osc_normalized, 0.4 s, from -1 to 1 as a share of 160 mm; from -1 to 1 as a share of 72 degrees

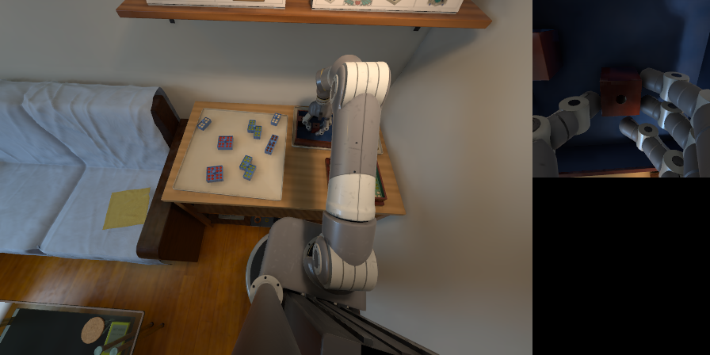R 724 73 47, 0 -8 -100, 6 -99 8, 39, tips 0 -33 176, 30 27 178, 0 30 178, -30 9 178. Base. Camera 1 172 788, 44 11 -89, 24 -97 0

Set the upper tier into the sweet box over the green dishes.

[0.000, 0.000, 0.000, 0.000, 0.000, 0.000, 0.73, 0.000, 0.043, -0.007, 0.000, -0.029, -0.008, 0.000, -0.026, 0.000, 0.000, -0.003, -0.006, 0.000, 0.000, 0.000]
